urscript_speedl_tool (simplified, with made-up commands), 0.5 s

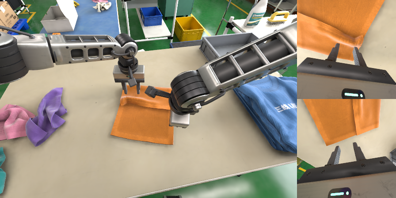R 91 407 241, 4 96 29, 14 -29 95, 40. L -71 447 383, 0 100 -1, -100 0 0, 43. Base. Head 0 53. Camera 518, 0 80 60, 100 0 0

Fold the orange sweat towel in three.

right: speedl(in_tool([0.000, 0.000, 0.000, 0.00, 0.00, 0.00]), a=5)
right: rq_move(161)
left: speedl(in_tool([0.007, -0.001, 0.076, 0.00, -0.01, 0.01]), a=5)
left: rq_move(156)
set_base([0.000, 0.000, 0.000])
set_head([0.00, 0.00])
